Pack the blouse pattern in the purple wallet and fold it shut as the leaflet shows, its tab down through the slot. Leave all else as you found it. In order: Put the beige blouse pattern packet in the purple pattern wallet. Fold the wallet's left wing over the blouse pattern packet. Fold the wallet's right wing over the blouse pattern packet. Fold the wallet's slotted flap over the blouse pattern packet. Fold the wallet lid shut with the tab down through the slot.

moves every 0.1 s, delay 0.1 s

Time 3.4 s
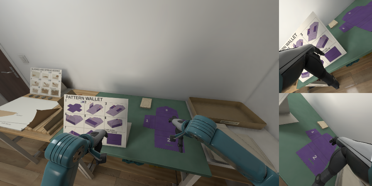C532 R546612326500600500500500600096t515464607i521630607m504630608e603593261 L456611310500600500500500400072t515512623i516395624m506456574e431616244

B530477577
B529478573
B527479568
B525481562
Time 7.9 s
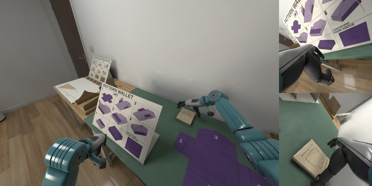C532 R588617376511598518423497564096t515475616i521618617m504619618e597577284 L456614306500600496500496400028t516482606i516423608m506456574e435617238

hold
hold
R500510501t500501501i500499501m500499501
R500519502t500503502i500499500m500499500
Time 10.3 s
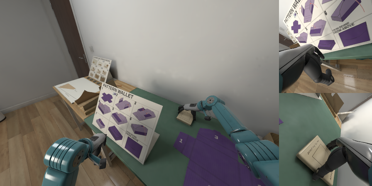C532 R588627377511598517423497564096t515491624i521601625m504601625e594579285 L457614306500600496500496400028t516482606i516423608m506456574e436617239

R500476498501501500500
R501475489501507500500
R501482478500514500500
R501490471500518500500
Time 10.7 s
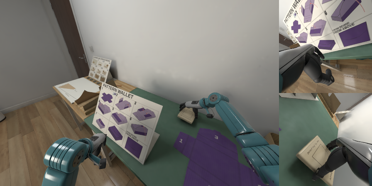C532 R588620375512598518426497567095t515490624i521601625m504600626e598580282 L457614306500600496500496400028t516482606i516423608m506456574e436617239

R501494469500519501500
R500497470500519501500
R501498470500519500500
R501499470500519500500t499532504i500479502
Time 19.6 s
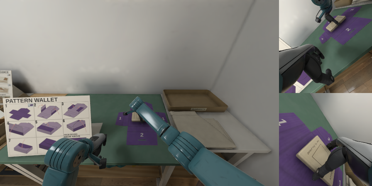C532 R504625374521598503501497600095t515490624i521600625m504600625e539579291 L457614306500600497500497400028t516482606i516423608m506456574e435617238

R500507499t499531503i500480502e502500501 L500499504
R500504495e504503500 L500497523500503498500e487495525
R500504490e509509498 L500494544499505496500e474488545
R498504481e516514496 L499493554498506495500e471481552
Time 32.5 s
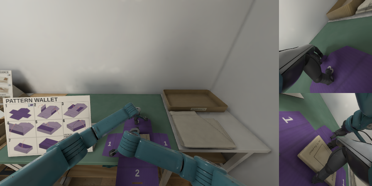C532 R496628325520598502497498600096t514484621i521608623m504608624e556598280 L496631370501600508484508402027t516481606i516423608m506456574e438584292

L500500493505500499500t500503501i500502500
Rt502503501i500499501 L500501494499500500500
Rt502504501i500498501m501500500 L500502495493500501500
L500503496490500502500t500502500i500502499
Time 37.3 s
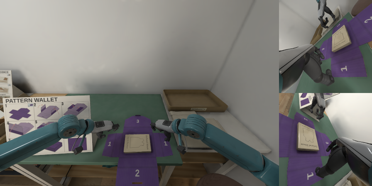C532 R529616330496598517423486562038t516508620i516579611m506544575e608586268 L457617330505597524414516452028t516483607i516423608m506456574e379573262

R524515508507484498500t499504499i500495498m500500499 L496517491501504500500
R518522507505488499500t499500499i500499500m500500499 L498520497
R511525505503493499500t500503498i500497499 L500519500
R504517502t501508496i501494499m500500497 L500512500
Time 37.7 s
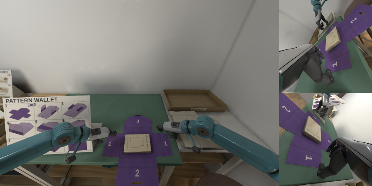C532 R538622334493597525411483542028t515516611i516575607m506544574e615581263 L455624326506596526410517459028t516483607i516423608m506456574e377573257

R501506500500499500500t501501497i500501500m500500501
Rm500500501
R500500500 L500500500
R499501500 L500502500
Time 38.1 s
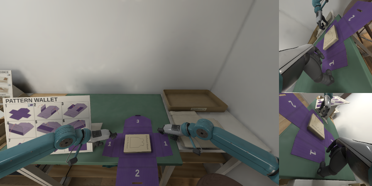C532 R540627334492596526410482539025t516519607i516574607m506543574e615582263 L455627326507596526410517459028t516483607i516423608m506456574e377574257

R499507500 L500508499
R499513499 L500513498499499499500
R499512499 L500512499
R500508500 L500507500500500500500
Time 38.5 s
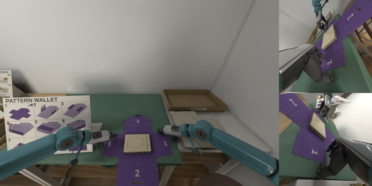C532 R539629334493596526410483539027t517517606i516576607m506544574e614583262 L455629325507596526410517459028t516483607i516423608m506456574e378575257

L500503500
R500503500
hold
hold
R498502500t500499500 L502503500
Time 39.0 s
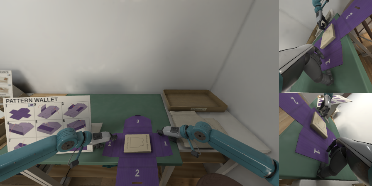C532 R539631334493596526410483539027t516518606i516576607m506544574e614584262 L455631325507596526411517458028t516483607i516423608m506456574e378576257

R495502500 L504502501
R493502500 L506502501
R494501500 L506502500t501500500
R495500500 L505500500
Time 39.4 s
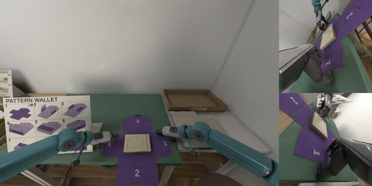C532 R538631334493596526410483539028t515517607i516576607m506544574e613584263 L456631325506597525411517458029t515484607i516423608m506456574e379576257

R496497500 L504498500t501499499
R496495500 L504495500t502498499
R496492500t502502499 L504491500
R494488499 L506487500t503497498
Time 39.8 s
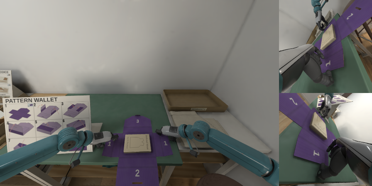C532 R537630334493596526409483539029t515515607i516576607m506544574e613584263 L457630325506597525411516458030t515484607i516423608m506456574e379576257

R492485499 L508485500
R488484499t503503499 L512484500
R484485499 L516484500t503497498
R481487499t504504498 L519487500t503497498
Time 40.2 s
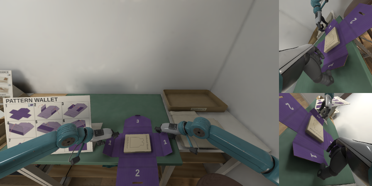C532 R535623335493596526409483539029t514516607i516576607m506544574e613583265 L459623325506596526410517459028t515483607i516423608m506456574e379575259

R479492500 L521492500
R478496500t504502499 L521496501
R480500499500500500500 L519499501t502502500
R488501499 L512500500
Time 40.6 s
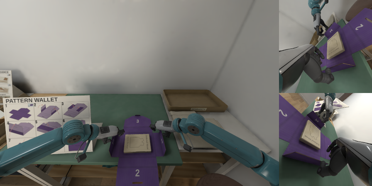C532 R527619334493596526409483539024t517520605i516576607m506544574e609584269 L467619326507596525411517459024t517479605i516423608m506456574e382577263

Rt502498501 L504500499t500503501
R501498499t501497501 L493495497499498498500t500504501
R503495499t501497501 L484491494498496497500
R506493500t500497501 L475492489497493495500t499502501
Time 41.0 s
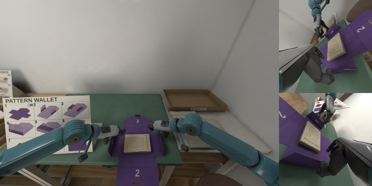C532 R525618334493596526409483539026t518519606i516576607m506544574e607585270 L467618324508597524412518457027t518482606i516423608m506456574e383578263

R508494500 L470497484495491493500
R511497500t498499500 L467502482493489492500t499500500
R513499500t498500500 L467504482493488491500
R514502501 L467505482493488491500
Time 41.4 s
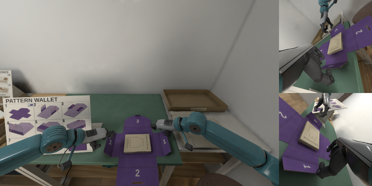C532 R528617334493596526410483539028t518517607i516576607m506544574e610583269 L456617319513597519419522445029t517483607i516423608m506456574e374570252

R514503500 L467506482493489491500
R515504500 L467505481493489491500
R514504500 L469505482493489492500
R508502500 L481503489496493495500
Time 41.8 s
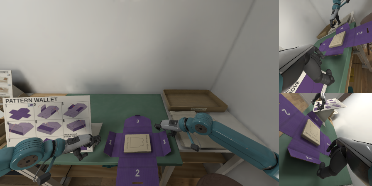C532 R535618334493596526409483539028t516517607i516576607m506544574e613581266 L441619309525596512435526428028t516483607i516423608m506456574e366556239

R503501500
hold
hold
hold
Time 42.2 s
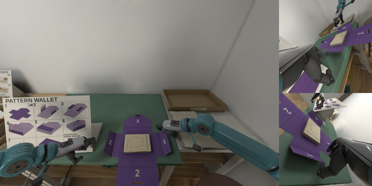C532 R537618334493596526410483539028t516517607i516576607m506544574e614581265 L438619308527596511439526425028t516483607i516423608m506456574e365551236

hold
hold
L500500499
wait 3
Ri504494503m500497503
Rm499502508
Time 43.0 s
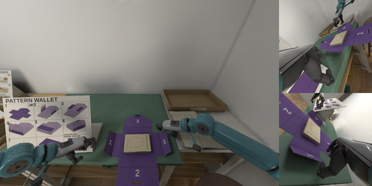C532 R537618334493596526409483539028t516517607i516576607m506543574e614581265 L438619307527596511439526425028t516483607i516423608m506456574e365550236

Ri504494503m499503508
Ri503512503m499503508
Ri502512503m500504508
Ri501512502m500505508
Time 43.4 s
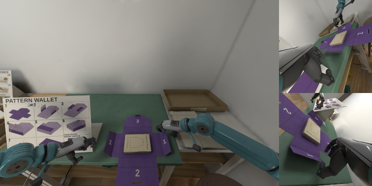C532 R537618334493596526409483539029t516517607i521576612m505545584e614581265 L438619307527596511439526425028t516483607i516423608m506456574e365550236

Ri501513501m500505508
Ri501513500m500506508
Ri501512500m500507508
Ri500508501m500507507
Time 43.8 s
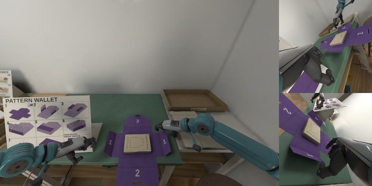C532 R537618334493596526409483539040t516517607i523593614m505552594e614581265 L438619307527596511439526425028t516483607i516423608m506456574e365550236

Ri500505501m500505506
Ri500504501m500502505
Ri500504501m500501504
Ri500504501m500501504 Lt513493503i500493502m500500505
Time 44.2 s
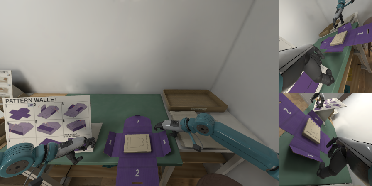C532 R537618334493596526409483539047t516517607i523600615m505558602e614581265 L438619307527596511439526425028t516483607i516423608m506456574e365550236

Ri500504501m500501504 Lt538474501i501473509m499490532
Ri500504501m500501504 Lt550454490i505449500m497447551
Ri500505500m499502504 Lt540439475i509447490m498402530
Ri500505500m499502504 Lt510437467i508464484m499401496
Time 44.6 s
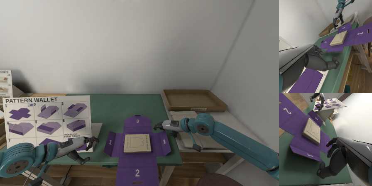C532 R537618334493596526409483539050t516517607i523605616m505559607e614581265 L438619307527596511439526425026t551463609i517396616m505447607e365550236

Ri500505500m500502504 Lt489453472i506483488
Ri500504500m500502504 Lt488476484m501488492
Ri500504500m500502504 Lt493496500i502502502m501507506
Ri500505500m500502504 Lt495508511i502513512m501555521
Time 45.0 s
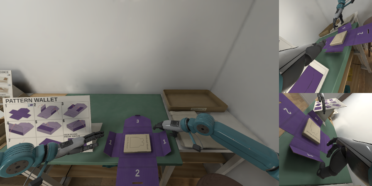C532 R537618334493596526409483539055t516517607i523611616m505562612e614581265 L438619307527596511439526425027t562398574i526359600m504353608e365550236

Ri500505499m500502504 Lt487515518i503520516m501596494
Ri501505499m500503504 Lt477519516i503522515m501595454
Ri501505499m500503504 Lt478515510i502515509m499555439
Ri501504499m500503504 Lt484509504
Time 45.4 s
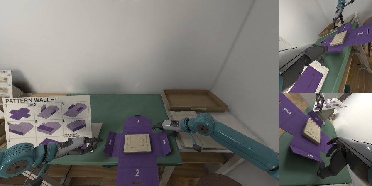C532 R537618334493596526409483539059t516517607i524618615m504565618e614581265 L438619307527596511439526425000t544415593i529381617m505457592e365550236

Ri500505499m500503503 Lt493504501i499507504
Ri500505498m500503503 Lt498503500m500499495
R500502500i500505498m500504503 L500503500
R500515500i500506497m500503503 L501519500
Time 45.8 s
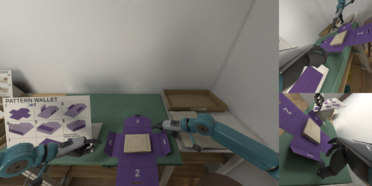C532 R537618334493596526409483539064t516517607i524624613m504569622e614581265 L438619307527596511439526425000t533421594i529389621m505460565e365550236

R498528500i500505497m500503503 L504534501t499500500
R487526500i500505497 L515530501
R476516500i501504497 L526517500
R475505500 L524504500
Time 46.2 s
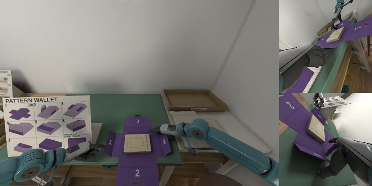C532 R533627334493596526409483539070t516517607i524631609m504572625e612584264 L442630307528596511439526425000t532422594i528390622m505459564e367560238

R481496500 L518496501
R486487499498498501500i500502498 L513491500
R486483498496495502500i500503497 L512489500i501499499
R485483498495494502500 L514486500
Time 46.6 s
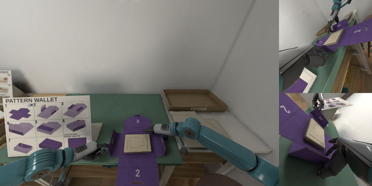C532 R525625334492597524409483537070t516517607i525631610m504572625e606587268 L450629308527596511439526425000t532422594i528391622m505459564e369567239

R483486498494494502500 L518485500500500500500e504506508
R480489499493493503500i500504497 L521487500e506511509
R477493500492492503500 L522491501
R475499500491492503500 L521495501
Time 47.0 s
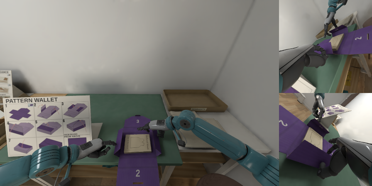C532 R517619333486598514406482530070t516517607i525632609m504572625e602585275 L457623308527596511439526425000t532422594i528390621m505459564e371571242

R476502500491491502500i500501499 L518499500i501499500
R481500500490491499500 L511501499
R486496500490492496500 L505501500i501500500
R487497500491492494500
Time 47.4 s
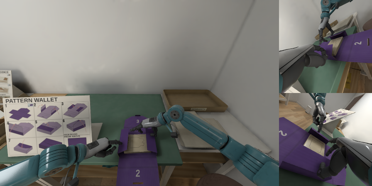C532 R508619332485599498403486519070t516517607i524632609m504572625e592585282 L463622308527596511439526425000t532422594i529389621m505459564e375578244

R487501500491493493500
R491505500493494492500 Li500501500
R496507501494495492500 L499499500
R499508501497497494500i500503497 L496495499i500501501
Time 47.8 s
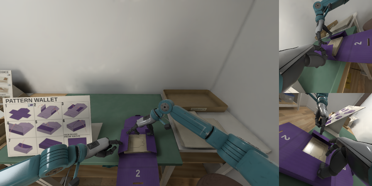C532 R504620331496599485401498511070t516517607i524632609m504572625e582581290 L464622308527596511439526425000t532422594i529390621m505459564e375578245

R500508500i501505496 L492492499
R500505500 L485494498502502500500i499500500
R500504500i502505496 L481498497504503499500
Ri503505495 L486500497
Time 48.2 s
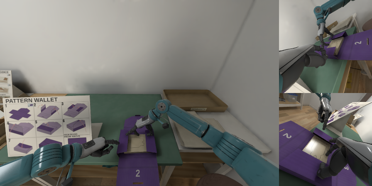C532 R504622332500599483400502509072t516517607i525635606m504572625e579580291 L459620307527595513438528427000t532422594i529390621m505459564e372573243

Ri503504495m499501500 L494500499
Ri501500499m499503500
hold
hold
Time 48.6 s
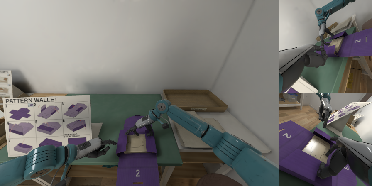C532 R504622332500599483400501509074t516517607i527639602m504572625e579580291 L456620307528595514437529428000t532422594i528390621m505459564e370568241

hold
L499501497501501500500
L492506483505504497500
L484510468509507494500
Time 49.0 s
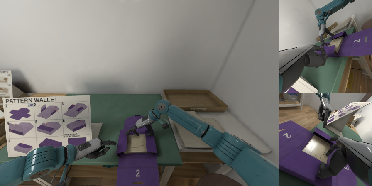C532 R504622332500599483400501509073t516517607i527638602m504573624e579580291 L456620306529595515437531429000t532422594i528390621m505459564e370568241

L485510467509508494500
L492508475506507496500
Rm501500502 L495507481505505497500
L494507482505504497500
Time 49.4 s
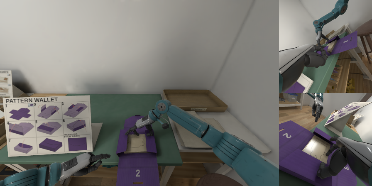C532 R504622332500599483400501509074t516517607i527638602m504573624e579580291 L451624294538590522433543440000t532422594i528390621m505459564e366559231

Rm501499502 L495511478506506495500
Rm501500502 L499516474508508493500e504512477
L506520474509509492500e508523477
Rm500502501 L513524477509509491500e513533482
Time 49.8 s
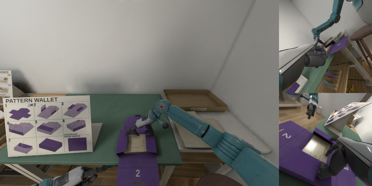C532 R504622332500599484400501509073t516517607i527638602m505571626e579580291 L451629284548584528432555452000t532422594i528390621m505459564e367561222

Rm499504500 L517529483509508490500e517540488
Rm498505499 L515535489507505491500
Rm498506498 L514536495505503493500
Ri501500500m498506499 L515532500503502495500
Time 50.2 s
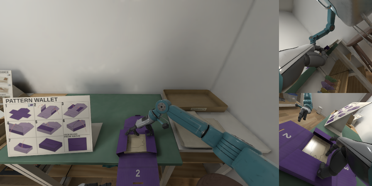C532 R504622332500599484400501509074t516517607i527638602m504573625e579580291 L458642278561572532436569466000t532422594i528390621m505459564e374577216

Rm499504500 L519522503501501497500
Rm500500502 L524509504
Rm502496502 L521496503
L511484501499500502500
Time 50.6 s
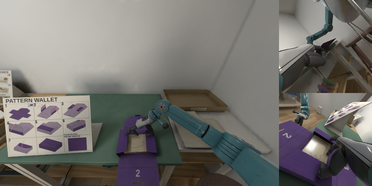C532 R504622332500599484400501509075t516517607i527639602m503575625e579580291 L467649279565569533439572468000t532422594i528390621m505459564e382590217

L502475501498500504500
Rm501497500 L500468503497500505500
Rm500497500 L501464504497500506500
L501461505497500507500
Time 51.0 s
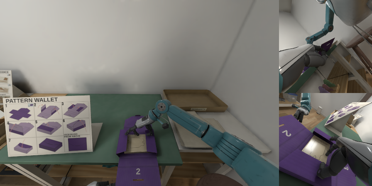C532 R504622332500599484400501509073t516517607i528639602m505572625e579580291 L468638280560574530434567466000t532422594i528390621m505459564e378584219

Rm499499500 L502463508496500507500i501500500
Rm498501500 L502470513496500506500
Rm498503500 L502475516497500505500
L502478517498500504500i500499500
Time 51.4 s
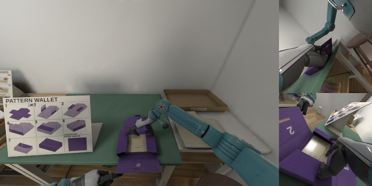C532 R504622332500599484400501509073t516517607i528639602m504571625e579580291 L468624284552581526428558463000t532422594i529391621m505459564e370571228

L502483518498500504500
L501486519499500503500
L500487519499500503500
L501489522498500503500
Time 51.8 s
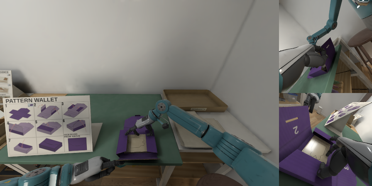C532 R504622332500599483400501509073t516517607i528639602m503572624e579580291 L469617291547585524425553461000t532422594i529390622m505459564e368563240

L502491529
L502494535499500502500i499499500
L503499535499500503500
L503503533499500504500
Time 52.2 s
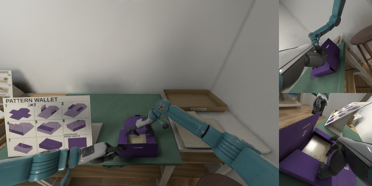C532 R504622332500599484400502509073t516517607i528639602m503572624e579580291 L469614303544587522423550460000t532422594i529390622m505459564e370557252

L504509526499500504500i499499499
L504514520499500503500i499499499
L504517513499500502500
L504518509499500502500
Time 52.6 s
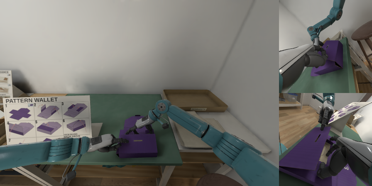C532 R504622332500599484400502509073t516517607i528639602m503572624e579580291 L471619313541589520421545459000t532422594i529389621m505459564e374555264

Rm502501501 L503516504499499502500
R501501500m503501502 L501514501499499502500i500501500
R501497500m504502502 L500510499499500502500i500501501
R500491499m504503503 L500506500i500502501
